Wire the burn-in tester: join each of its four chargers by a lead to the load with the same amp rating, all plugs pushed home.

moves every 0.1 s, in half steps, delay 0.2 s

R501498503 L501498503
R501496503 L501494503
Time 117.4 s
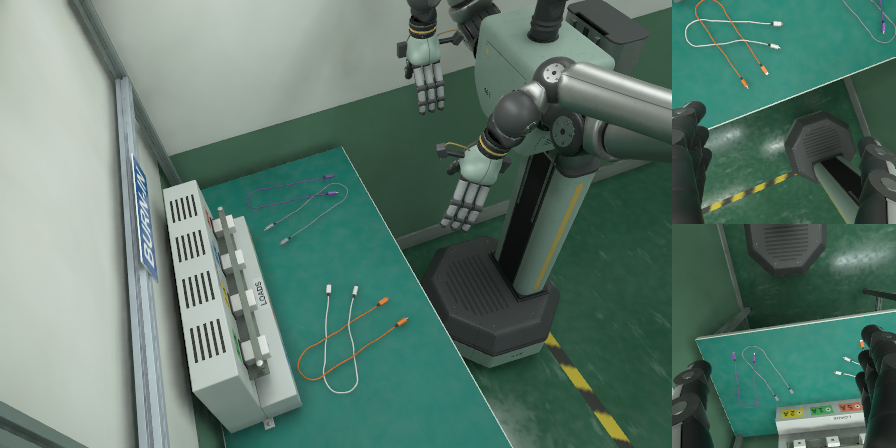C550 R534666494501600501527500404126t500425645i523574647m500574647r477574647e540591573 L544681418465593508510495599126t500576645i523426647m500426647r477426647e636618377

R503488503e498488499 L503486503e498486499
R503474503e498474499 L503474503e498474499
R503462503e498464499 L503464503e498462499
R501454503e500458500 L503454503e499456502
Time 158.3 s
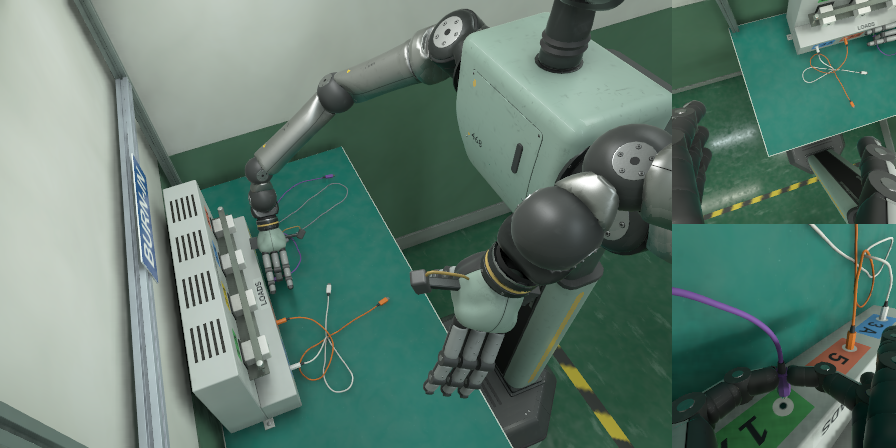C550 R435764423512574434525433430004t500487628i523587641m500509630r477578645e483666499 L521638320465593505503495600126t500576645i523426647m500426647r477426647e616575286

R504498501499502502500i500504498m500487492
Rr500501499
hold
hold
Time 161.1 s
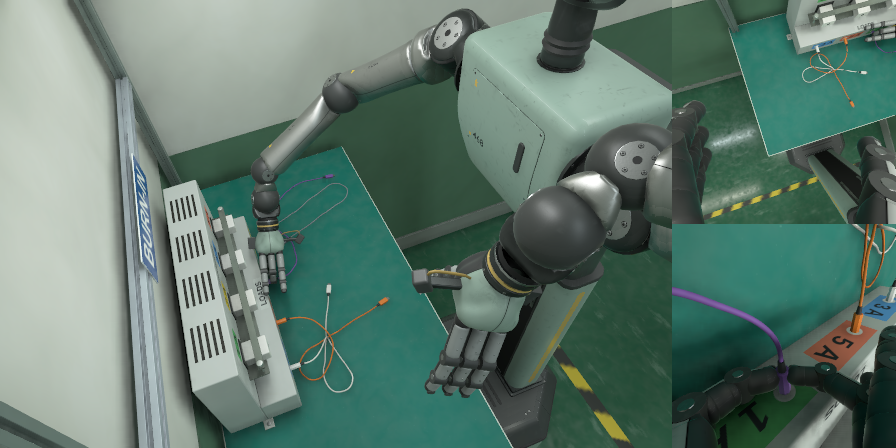C550 R430765422501573431525433430004t500487628i523587642m500509630r477577645e486668501 L521638321465593505503495600126t500576645i523426647m500426647r477426647e616575286

R483492494
hold
hold
hold
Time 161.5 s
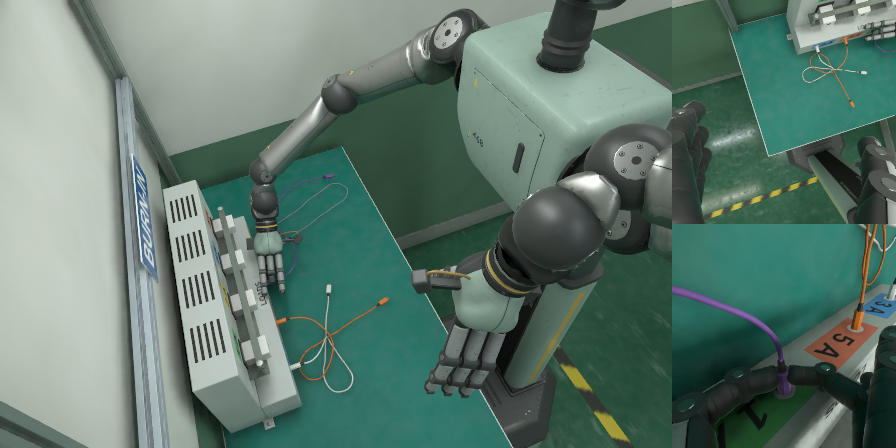C550 R429765422501573431525433430004t500487628i523587642m500509630r477577645e485668500 L521638321465593505503495600126t500576645i523426647m500426647r477426647e616575286

R494496498t500508495i500501499m500485491
R500498500t500500499i500501500m500499500
R500498500t500499500m500500501
R500498500i500501499m500501500
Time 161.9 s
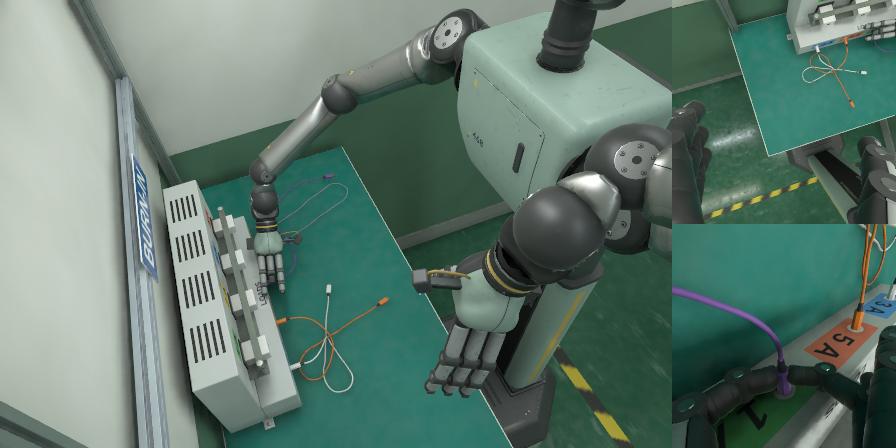C550 R430765422501573431525433430004t500487628i523586642m500509630r477577645e485668500 L521638321465593505503495600126t500576645i523426647m500426647r477426647e616575286

Rt500499500
R501496503m500500499
R509484512t500495500i500502499m500504499r500502499
R516468520502504501500t500491501i500508495m500509499r500513493
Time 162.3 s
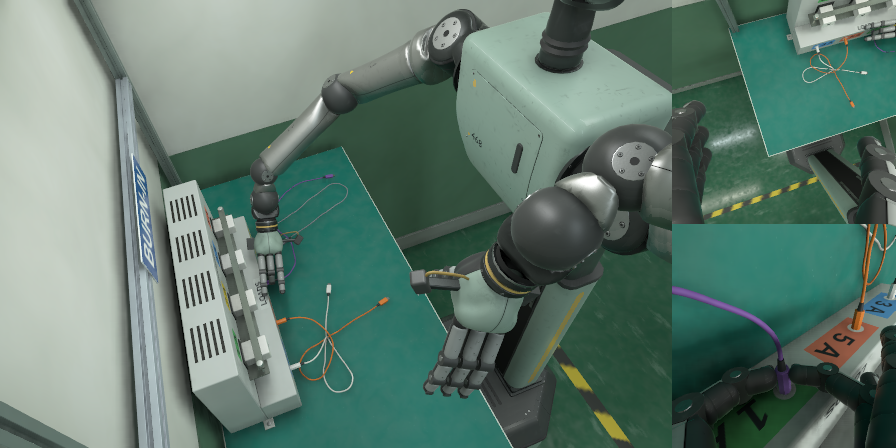C550 R429765422501573431525433430008t500485628i523586642m500511631r477577645e486668501 L521638320465593505503495600126t500576645i523426647m500426647r477426647e616575285

R525448519508518503500t500493501i500512492m500508500r500514492
R531432509511536504500t500497500i500508494r500514492
R532426500516548503500i500505496m500501500r500513491
R531430496519556500500t500501500i500504497r500511492
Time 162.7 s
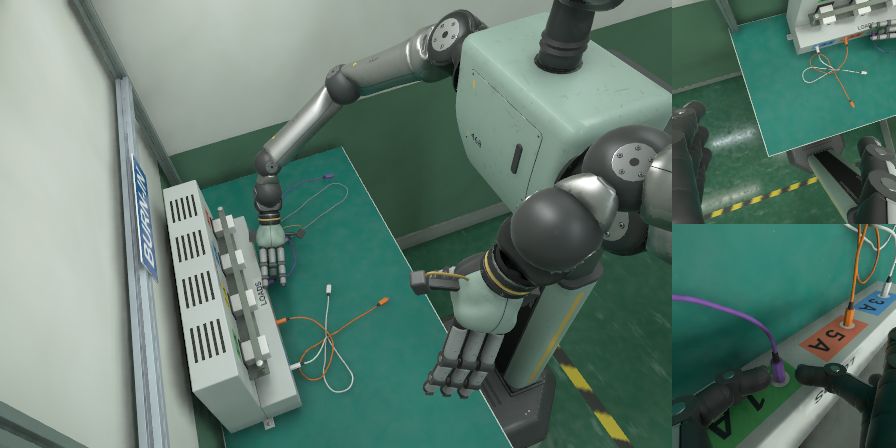C550 R432759425496574433522435427021t500479629i523593637m500518630r477586641e490665510 L521638320465593506503495600126t500576645i523426647m500426647r477426647e616575285

R532440492520558498500r500509493
R537452490520558496500i500504497
R546468489521558495500i500504496
R551482486519560494500i500504496r500501499
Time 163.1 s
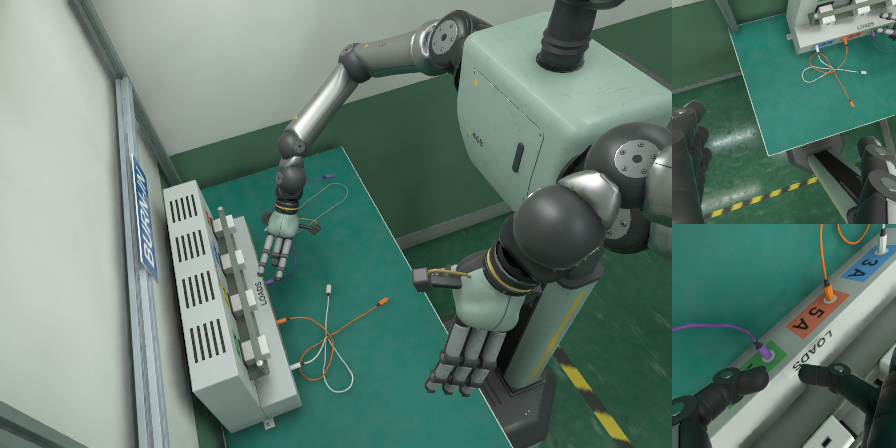C550 R438744425472582450490446416022t500479629i523597634m500519630r477600632e497661522 L521638321465593505503495600126t500576645i523426647m500426647r477426647e616575286

R551498486518558491500e466540429
R548506485517554489500i500502498e458544407
R538508488514546490500
R529512491509536493500
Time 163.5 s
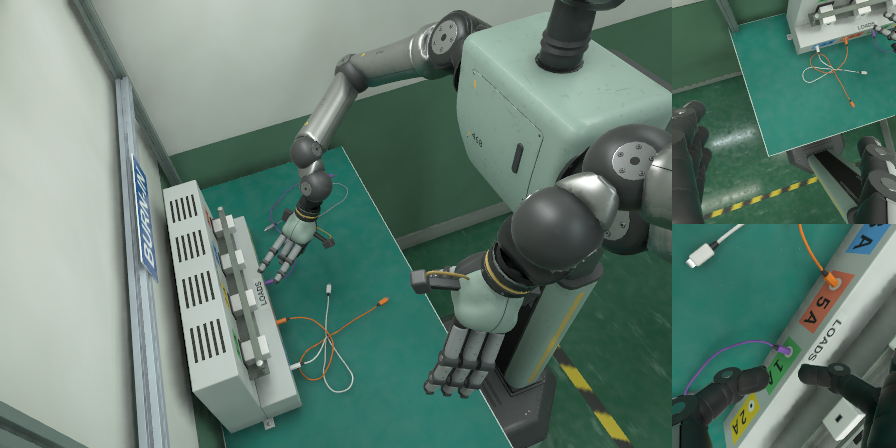C550 R448741423461589477452459422022t500479629i523598633m500519630r477602630e493666514 L521638321465593505503495600126t500576645i523426647m500426647r477426647e616575286

R527514490506532494500i500502498e456494432
R527512490506528494500e429446435
R530516492505536491500e419420423
R537528492505550487500i500504497e429426407
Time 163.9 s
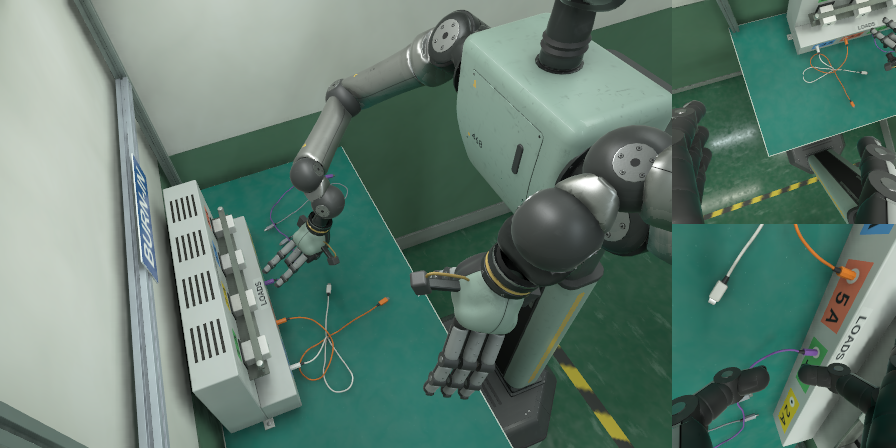C550 R455743420463593494429468437022t500479629i523596635m500519630r477602629e486671498 L521638320465593505503495600126t500576645i523426647m500426647r477426647e616575286

R536538494507556481500e451450404
R534546493507556475500e471470414
R527556495505556472500i500504496e490498433
R517566495503556473500i500504496e513540456
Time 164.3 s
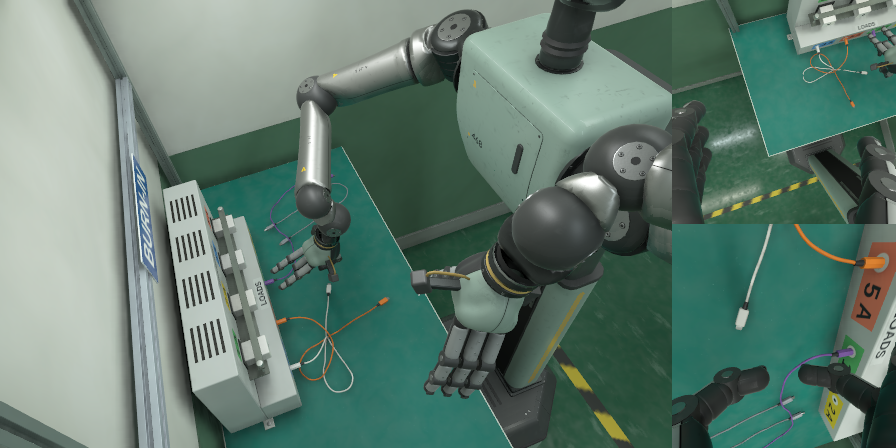C550 R462748419471595510410476463022t500479629i523597634m500519630r477602629e472656481 L521638320465593505503495600126t500576645i523426647m500426647r477426647e616575286

R510568501503544478500
R506558506500524487500e512528483
R502536505498510495500e503508491
R502514505e499500496
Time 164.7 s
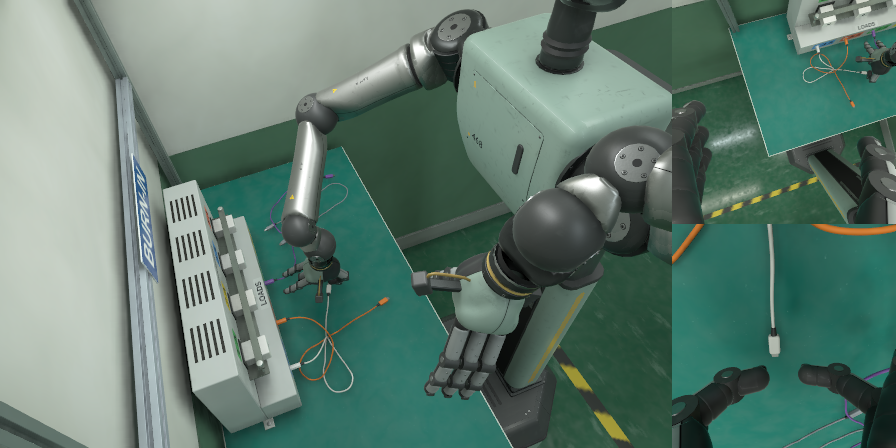C550 R466762418495598521400495500022t500479629i523598633m500519630r477602629e473661470 L521638320465593505503495600126t500576645i523426647m500426647r477426647e616575286

Re500500500
hold
hold
hold
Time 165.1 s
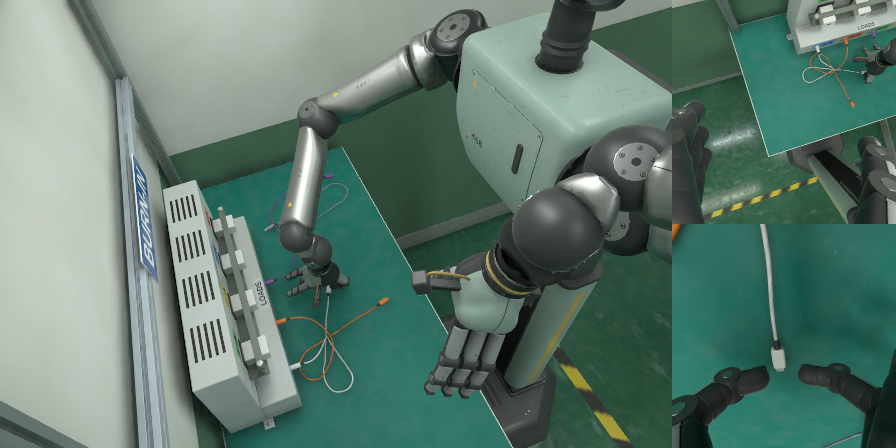C550 R467767419499598520400498505022t500479629i523598633m500519630r477602629e473662469 L521638320465593505503495600126t500576645i523426647m500426647r477426647e616575286

hold
R501500503
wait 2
R501498503
hold
R501502503
R505520504
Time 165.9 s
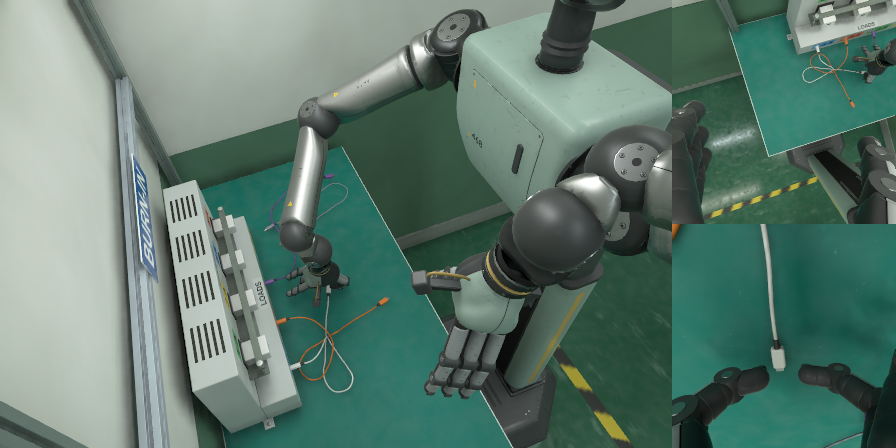C550 R467767419498598520400498504022t500479629i523598633m500519630r477602629e473662469 L521638320465593505503495600126t500576645i523426647m500426647r477426647e616575286

R509538505502498501500t500502500m500499500
R507538505t500505500m500495500
R502528505
R501514504t500504500
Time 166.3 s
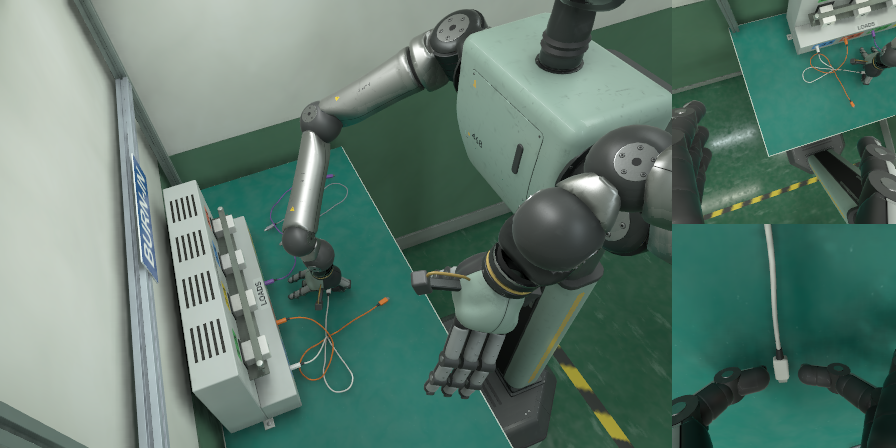C550 R468773419498598521400497503021t500480629i523598633m500519630r477602629e474664468 L521638320465593505503495600126t500576645i523426647m500426647r477426647e616575286

Rt500503500m500495500
R498506506
Rt500502501m500495500
Rt500498501m500499500
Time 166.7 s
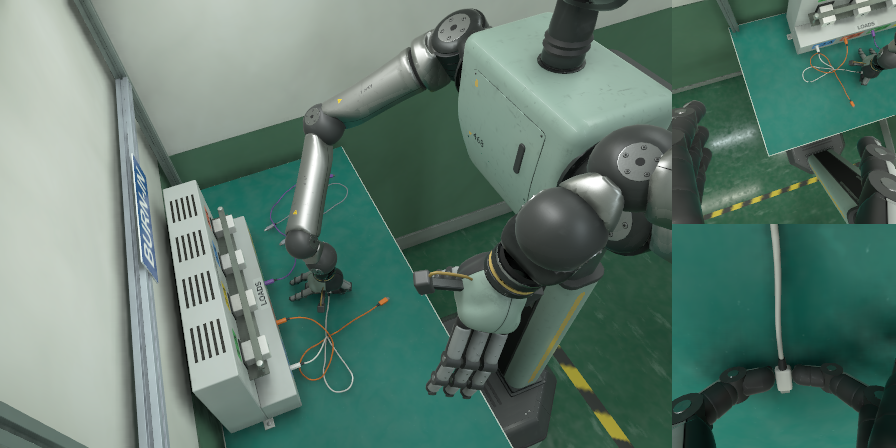C550 R468775419497598520400497503012t500484628i523600631m500513630r477602629e475666468 L521638320465593506503495600126t500576645i523426647m500426647r477426647e616575285

Rt500505498i500501499m500490495r500497502
R498504506t500511493i500498502m500481487r500494505
R501488504t500516490i500495505m500476481r500494505
R502468505501498498500i500492506m500478483r500494505
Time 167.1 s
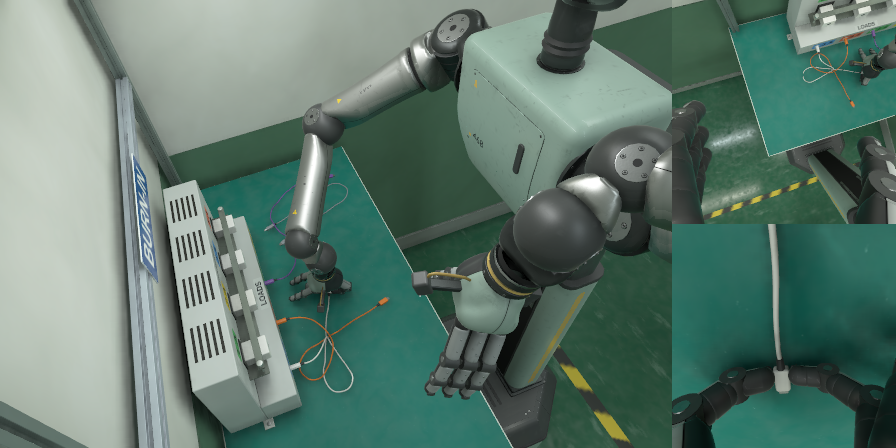C550 R468775419497598520400497503008t500484628i523600631m500510630r477601631e475666468 L521638320465593506503495600126t500576645i523426647m500426647r477426647e616575286

R511442506497482503500t500516491i500492506m500477484r500494505
R518424508495464509500t500512494i500493505m500482489r500493505e476448532
R521416512495452515500t500508497i500493504m500487493r500493504e465420526
R517418512496446518500t500509495i500493504m500484490r500493504e470418519
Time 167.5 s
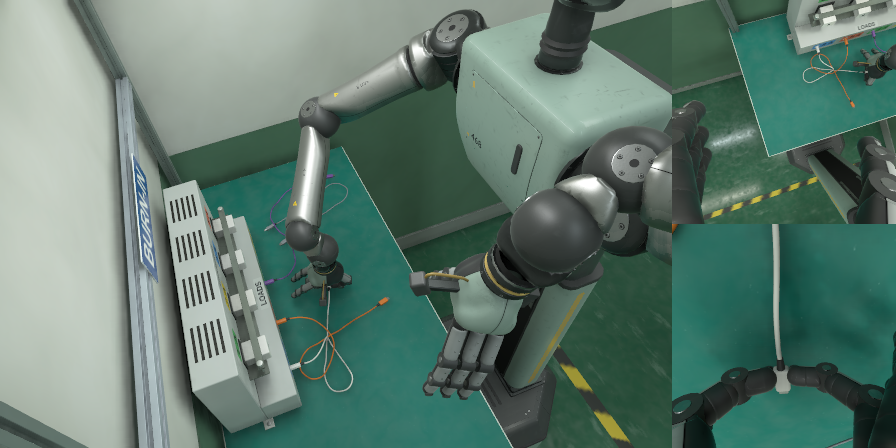C550 R469766420494598518400495494007t500485628i523593637m500510630r477594636e474663471 L521639320465593506503495600126t500576645i523426647m500426647r477426647e616575286

R509424512499442516500i500493504r500493504e477424517
R500428513501440515500i500493504r500493504e481424519
R490432516506440513500t500511493m500481487r500493504e489438519
R482436515509440510500t500513492m500479485r500494503e496450528
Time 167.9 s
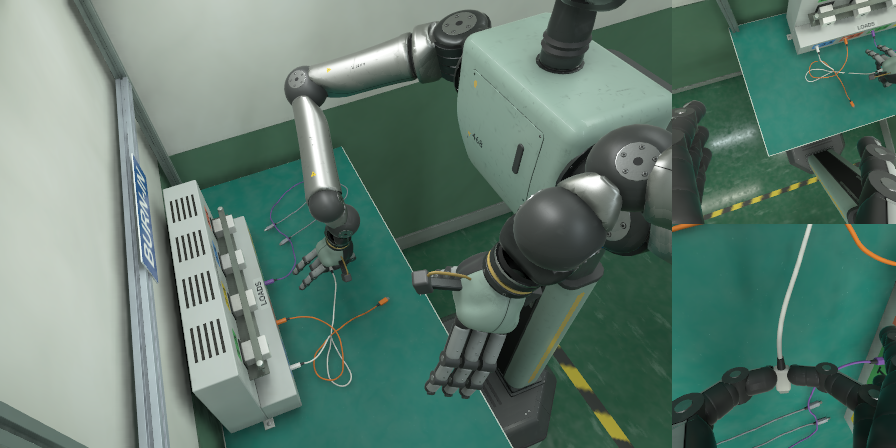C550 R471749422475596509413482455007t500485628i523585642m500510630r477586641e468647477 L521638320465593505503495600126t500576645i523426647m500426647r477426647e616575286

R469444515513440506500t500515491m500477483e498450537
R461450514513440505500t500516490m500475481r500497501
R453460513514440503500
R444468514515440499500
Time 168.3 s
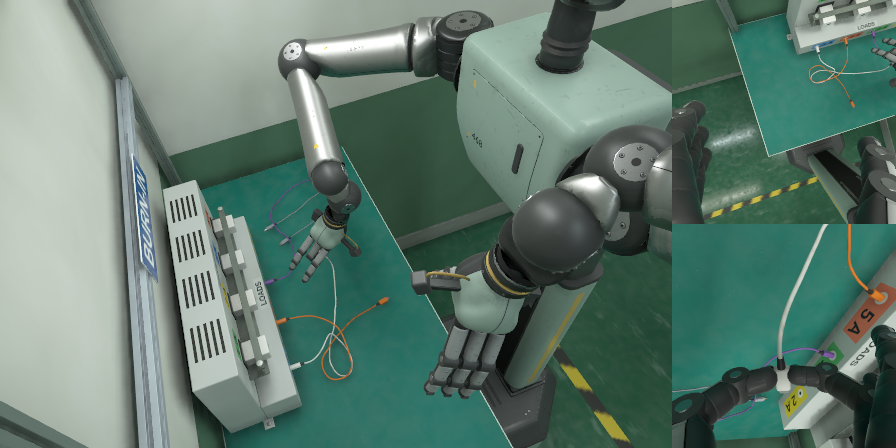C550 R465736425466594502443481420007t500486628i523580644m500510630r477579645e466634483 L521638320465593506503495600126t500576645i523426647m500426647r477426647e616575285

R436476514515440493500m500474480
R434482513515440488500
R426492512513440486500
R423502509512442485500
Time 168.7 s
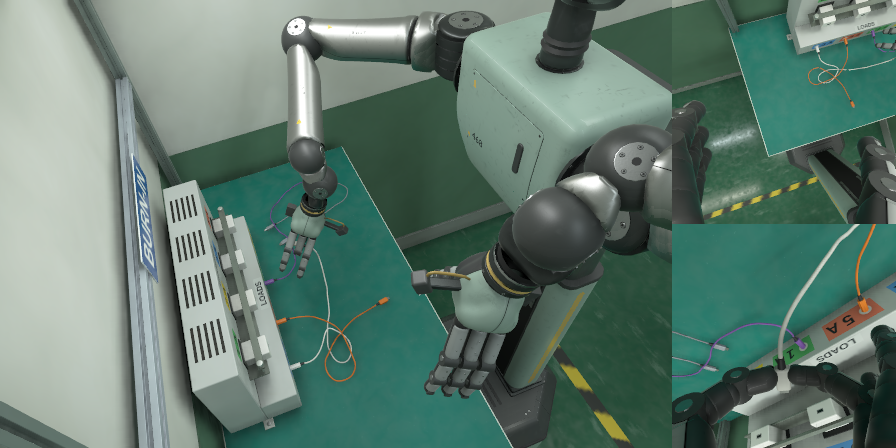C550 R452730427469595498484492402007t500486628i523580645m500511630r477578645e468627494 L521638320465593505503495600126t500576645i523426647m500426647r477426647e616575285

R425522503509446486500
R430538495506452487500
R444532491505470493500
R459514490501488498500
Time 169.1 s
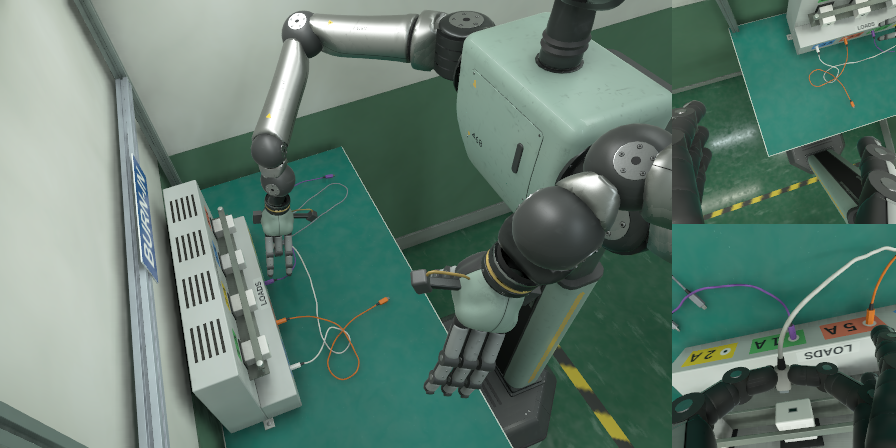C550 R436733429481598495525500403007t500486628i523580645m500511630r477578645e469625496 L521638321465593505503495600126t500576645i523426647m500426647r477426647e616575285

R479502493t500514490i500499500m500476482r500499500
R496498499499500502500t500511493i500498501m500481487r500497501
R504498501t500508495i500497501m500486491r500496502
Rt500507496m500487492r500499501
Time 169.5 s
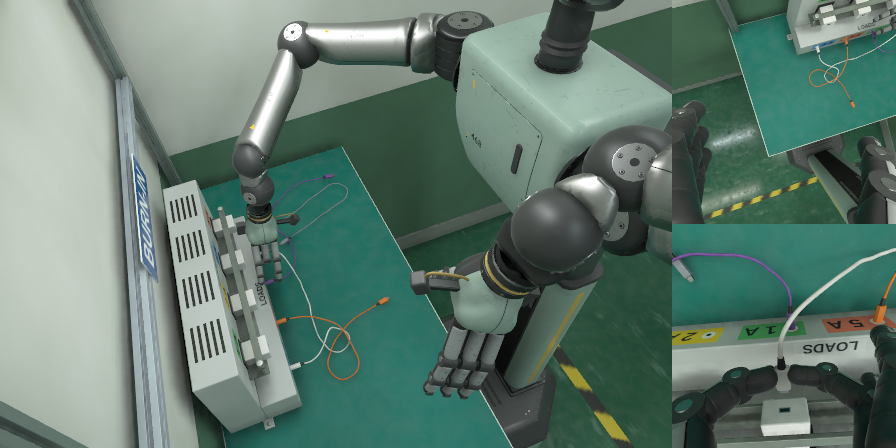C550 R428736426484599494534500406007t500486628i523579645m500511630r477577645e467627490 L521638320465593505503495600126t500576645i523426647m500426647r477426647e616575285

hold
Rr500502499
R494498500
R482496498498498499500
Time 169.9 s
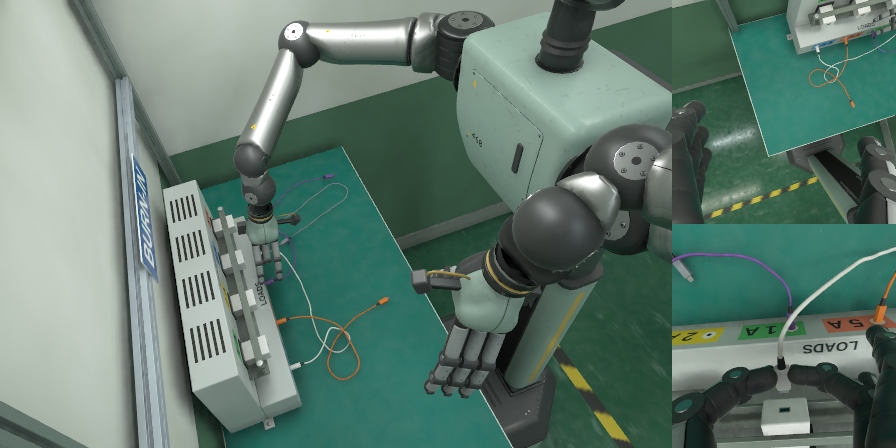C550 R428736426483598494533500406007t500486628i523577646m500510631r477575646e467627490 L521638320465593505503495600126t500576645i523426647m500426647r477426647e616575285

R478494497
R480496495
R487498495499498502500
hold
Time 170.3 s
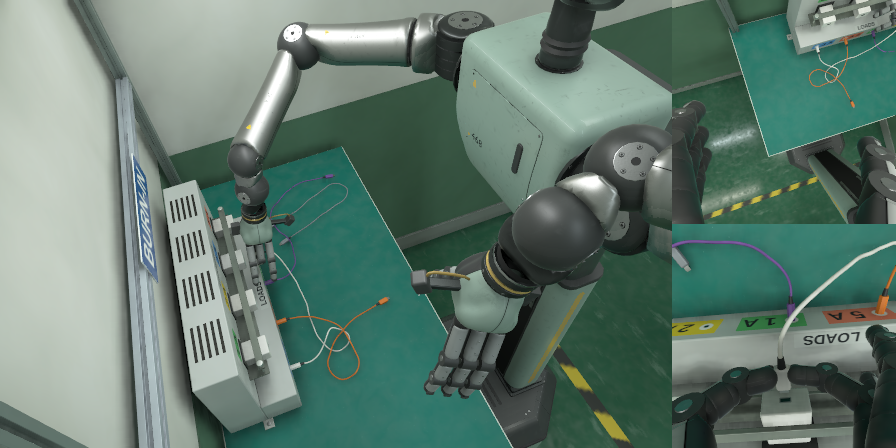C550 R424736426484598494534499406007t500486628i523577646m500510631r477577645e467627489 L521638320465593505503495600126t500576645i523426647m500426647r477426647e616575285

R501498503500500500500
hold
hold
R502498501
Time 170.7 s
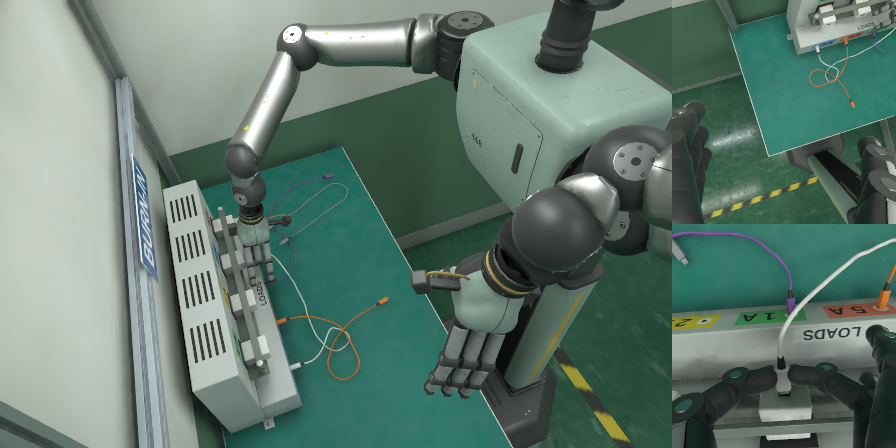C550 R423736425484598493535499406007t500486628i523577646m500510631r477577645e466627488 L521638320465593505503495600126t500576645i523426647m500426647r477426647e616575285

R500498500501500498500
R498498499502500494500
R496496499502500494500
R494496498501500496500i500501499m500486491r500501500
R492496497t500510494m500484489
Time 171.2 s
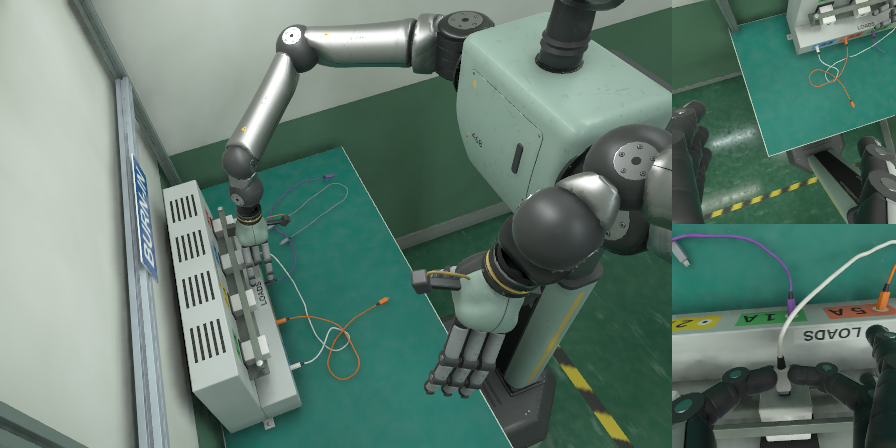C550 R423736425486599494535499406007t500486628i523577646m500510631r477577645e466627486 L521638320465593505503495600126t500576645i523426647m500426647r477426647e616575285

R491498497t500511493m500481487
R489498496t500513492m500479485
R489498496t500514491m500477483
R489498496t500516489m500475480
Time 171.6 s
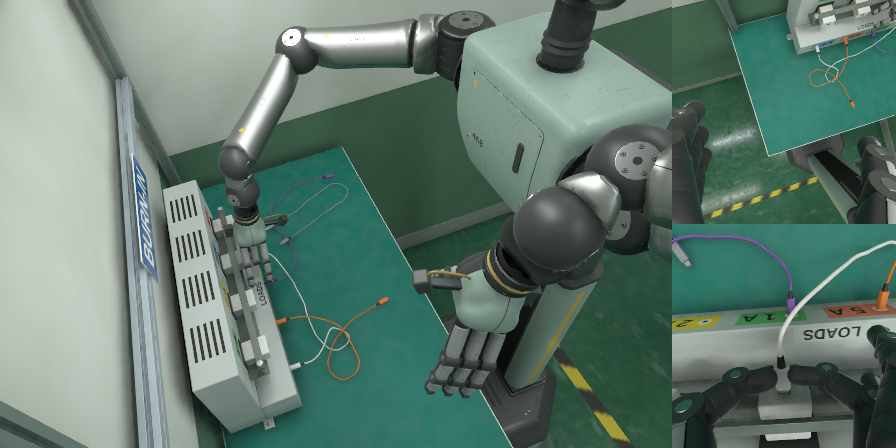C550 R422735425488599495535500406007t500486628i523577645m500510630r477578645e466627484 L521638321465593505503495600126t500576645i523426647m500426647r477426647e616575285

R487496495
R487496495
R486496493
hold
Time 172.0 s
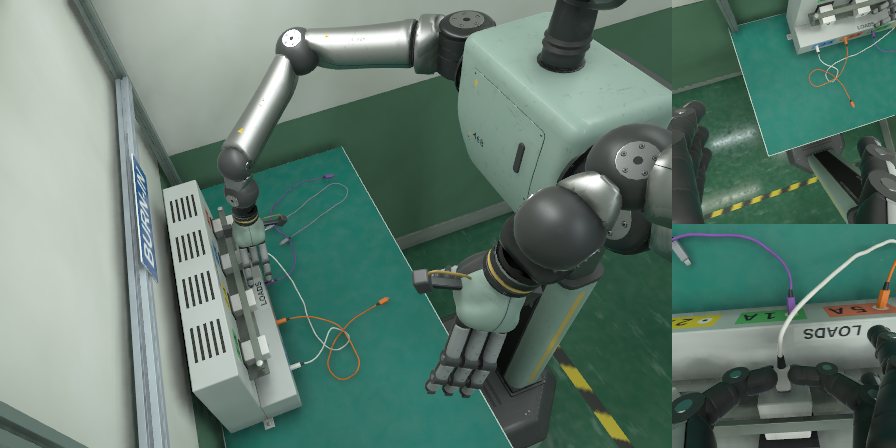C550 R422735425488599495535500406007t500486628i523578645m500511630r477578645e466628483 L521638321465593505503495600126t500576645i523426647m500426647r477426647e616575286

R487496495
R487496495
hold
R487496494
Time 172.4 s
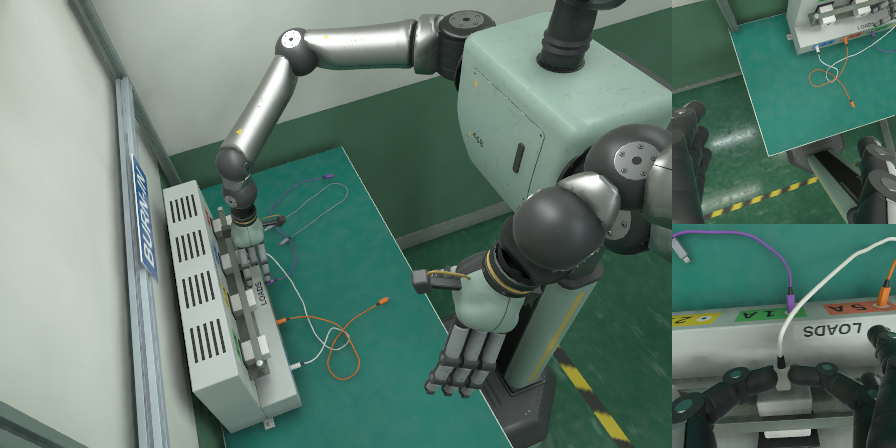C550 R421735424488599495535500406007t500486628i523578645m500511630r477578645e465628483 L521638321465593505503495600126t500576645i523426647m500426647r477426647e616575286

hold
hold
hold
R494498498t500508495m500486491
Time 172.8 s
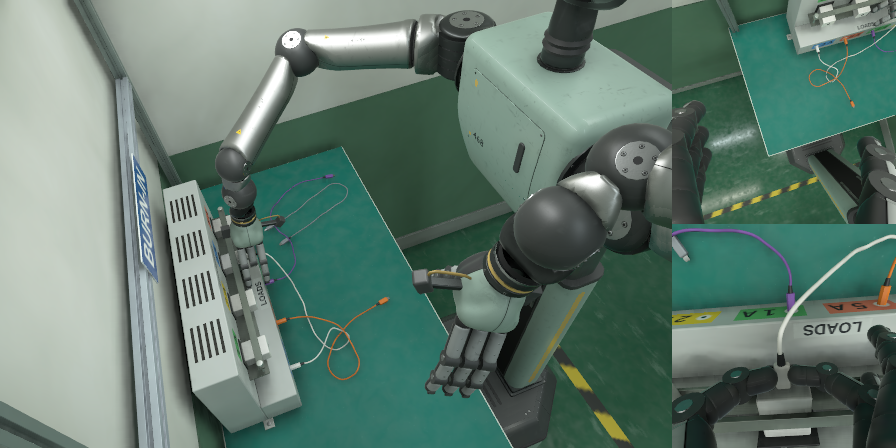C550 R420735424488599495535500406007t500486628i523578645m500511630r477578645e465628482 L521638321465593505503495600126t500576645i523426647m500426647r477426647e616575286

R500498500t500500501m500499500e500490500
R502498501t500499500m500501500e500492500
Rt500499500
Rt500499500m500501500
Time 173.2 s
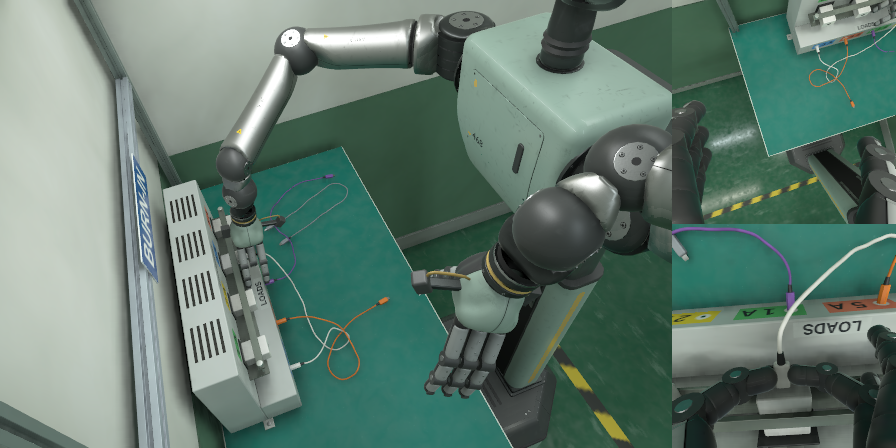C550 R420735424487599495535500406008t500485628i523578645m500511631r477578645e465627483 L521638320465593505503495600126t500576645i523426647m500426647r477426647e616575286

R504496501t500498500i500502499m500501500r500502499
R513480505t500495500i500503499m500506500r500503499
R524462510499496502500t500492500i500514493m500507500r500513493
R538442526498482512500t500495500i500517491r500516490
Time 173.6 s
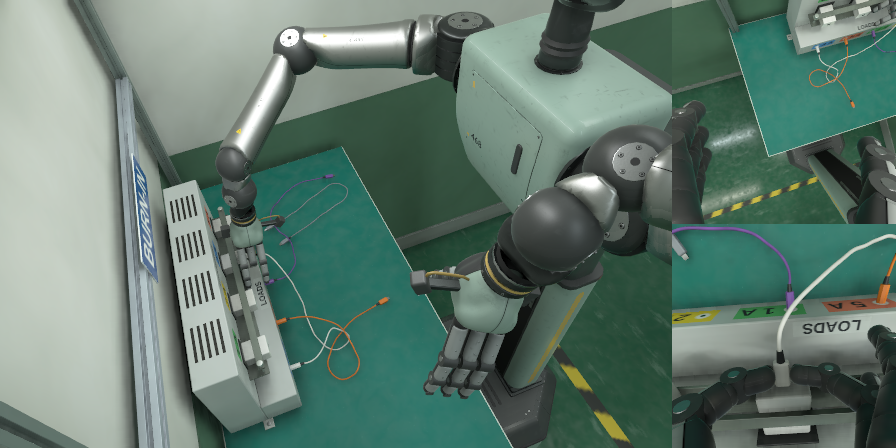C550 R421735424487599495535499406011t500484628i523578645m500512631r477578645e465626483 L521638320465593505503495600126t500576645i523426647m500426647r477426647e616575286

R548434540497468522500t500498501i500516490r500517489
R550460564498456529500i500511492r500513491
R547494584502448530500r500509493
R541518590508444526500t500501500i500507494e561506604
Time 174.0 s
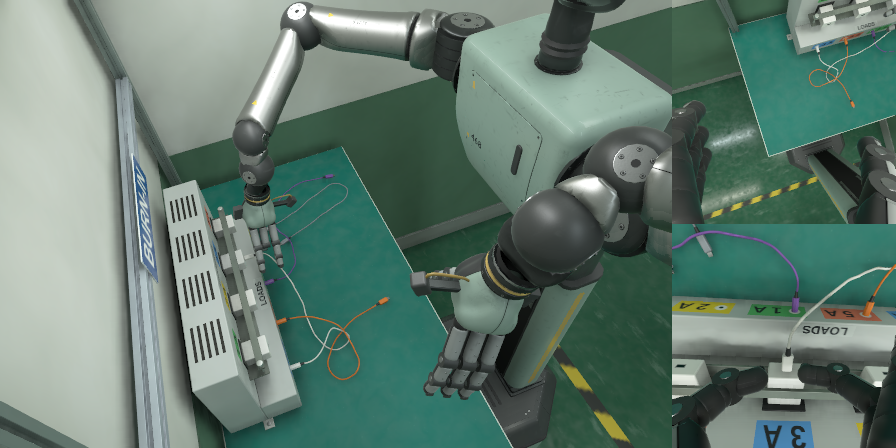C550 R428723430477597490550503414023t500478629i523596635m500519631r477596635e469620497 L521638320465593506503495600126t500576645i523426647m500426647r477426647e617575285

R535528588514442520500i500504497r500502498e561510587
R530530585519440511500i500504496r500503497e557520573
R529530582522440503500e552520558 Le499500504
R526524577523440502500e547512546
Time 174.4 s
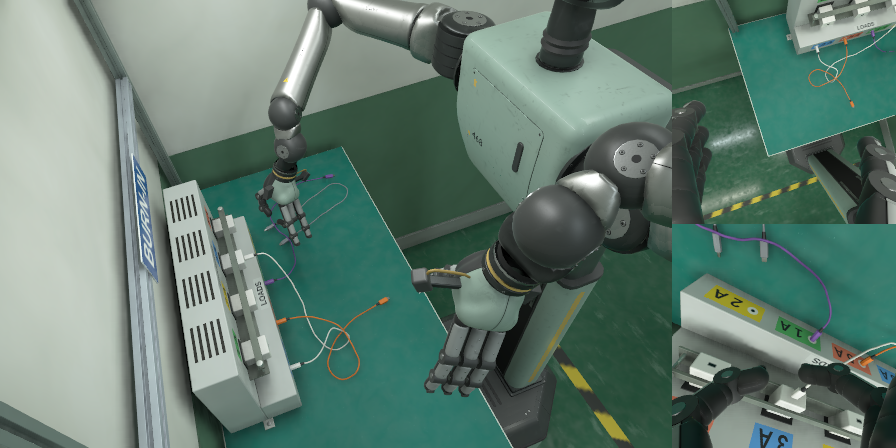C550 R436727449466593485579519442022t500479629i523601631m500519631r477600632e483621520 L521638321465593505503495600126t500576645i523426647m500426647r477426647e616575285

R527522575523438500500e544514539
R527526575524438498500
R526526572524440498500
R524524572523438500500
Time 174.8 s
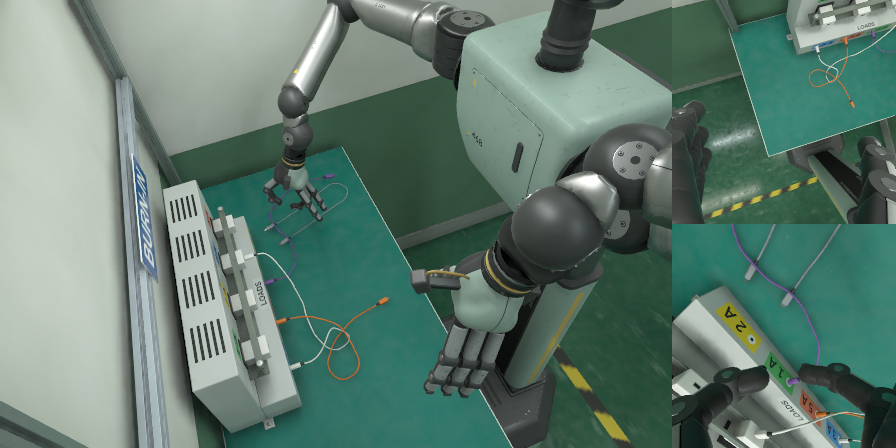C550 R442733466473595487596526487022t500479629i523602629m500519631r477600632e494624531 L521638321465593505503495600126t500576645i523426647m500426647r477426647e616575286

R526524571522438497500
R526524571522440497500
R526522571522440497500
R527524573523438495500
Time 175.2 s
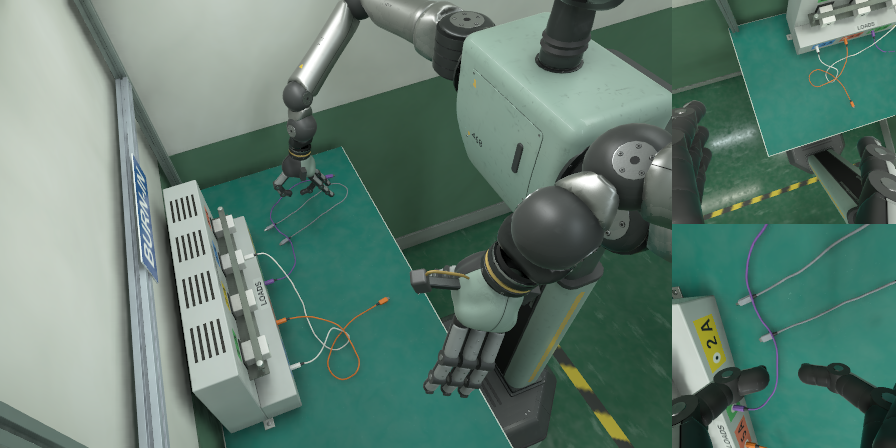C550 R447738482479598492591522535022t500479629i523602629m500519631r477600632e501626536 L521638321465593505503495600126t500576645i523426647m500426647r477426647e616575286

R526524572521438495500
R527524575521440495500
R528526578522438493500
R527528579518438489500
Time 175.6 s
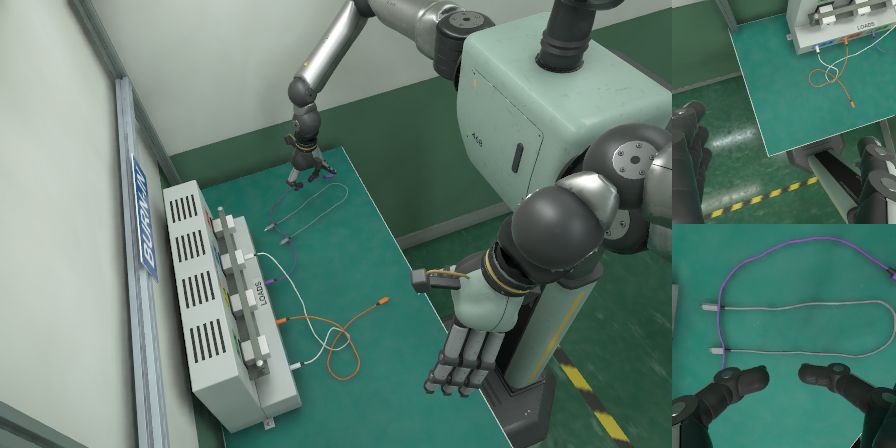C550 R452744498485599499566511575022t500479629i523602629m500519631r477600632e506627540 L521638321465593505503495600126t500576645i523426647m500426647r477426647e616575286

R529528582514440484500
R531530583506442477500
R530536585497444471500
R525548581492448474500e476518483
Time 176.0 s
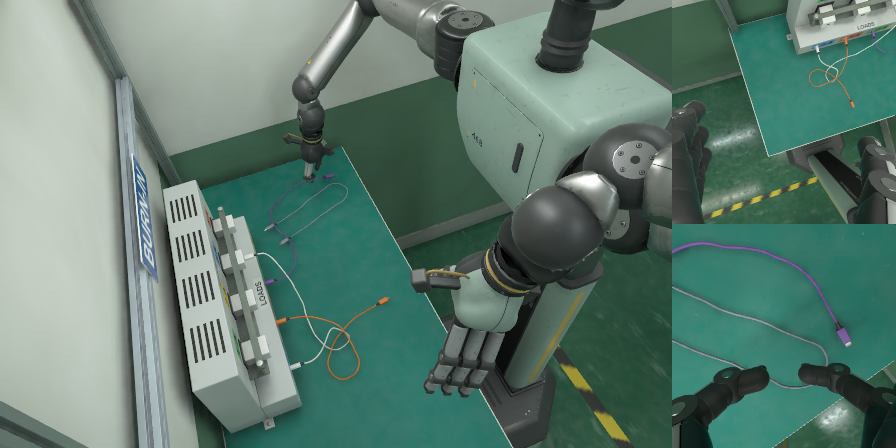C550 R458750516494600506526496596022t500479629i523603629m500519631r477600632e510627542 L521638321465593505503495600126t500576645i523426647m500426647r477426647e616575286

R522562571491452478500e466528476
R518562545494466487500e462530474
R507548515499484497500
R506524502
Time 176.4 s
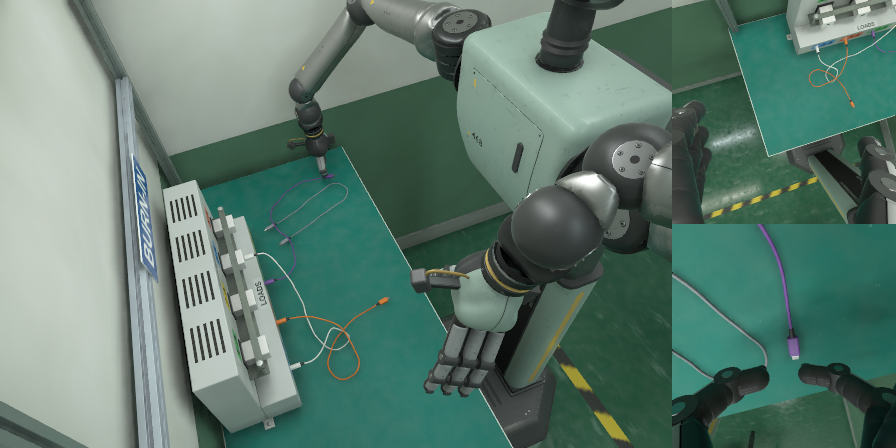C550 R464762532511599501489500599022t500479629i523603629m500519631r477600632e505631539 L521638321465593505503495600126t500576645i523426647m500426647r477426647e616575286

R504506499
hold
R503498499500500500500
hold
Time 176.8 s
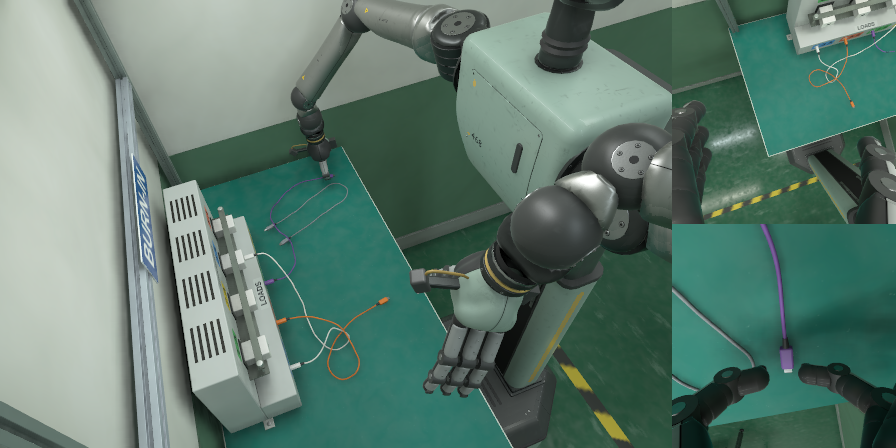C550 R464767533511599502485500599022t500479629i523603629m500519631r477600632e501634536 L521638321465593505503495600126t500576645i523426647m500426647r477426647e616575286

R500502500
R499518504500498500500
R498532506t500502500m500498500r500503498
R501534503t500505500m500495500
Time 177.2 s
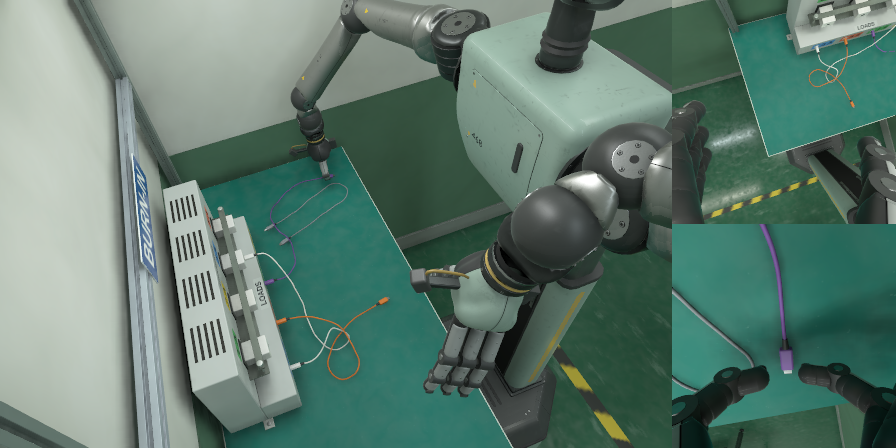C550 R464768533511599501484500599022t500479629i523603629m500519631r477600632e501634536 L521638321465593505503495600126t500576645i523426647m500426647r477426647e616575286

R502526501m500495500
R504514499t500504500m500495500
Rt500503500m500495500
R504504501500498500500
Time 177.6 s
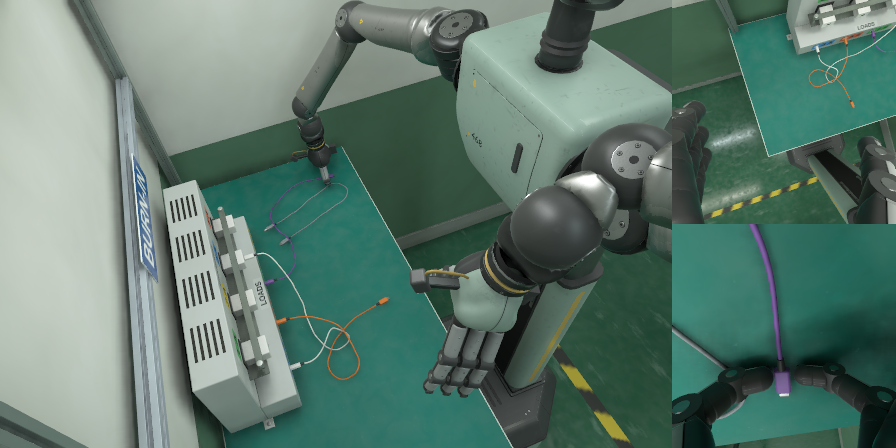C550 R464775534512599502484500599014t500483629i523603628m500515630r477602630e497639532 L521638321465593505503495600126t500576645i523426647m500426647r477426647e616575286

Rt500503500m500496500
Rt500501499i500499502m500496498r500499501
Rt500507496i500496503m500486492r500495504
R502500501t500513491i500494505m500478484r500494505
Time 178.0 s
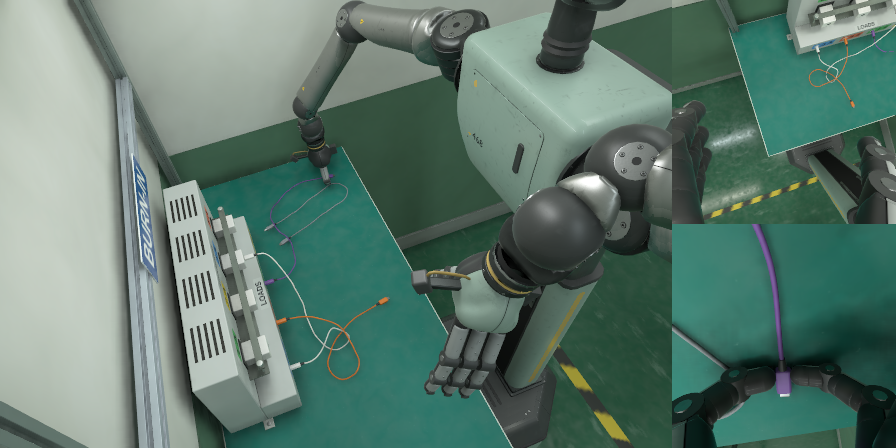C550 R464775534511599502483500599010t500484628i523603628m500512630r477602629e497639532 L521638320465593505503495600126t500576645i523426647m500426647r477426647e616575286

R502484501500502500500t500515491i500492507m500477483r500494505
R503464499499504502500t500516491i500490508m500476483r500494505
R505438493502518507500i500492506r500494505
R505418487508534513500i500495504m500475482r500493505
